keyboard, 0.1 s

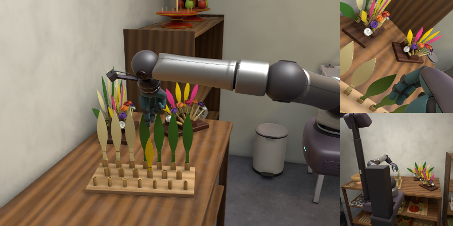R -69 397 980, 0 100 1, 8 -1 100, 20, tips 15 29 124, 23 65 125, 7 65 125, -10 40 67, -22 39 60. Base. Camera 619, 0 35 94, 100 1 0

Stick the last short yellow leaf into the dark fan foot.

> f6
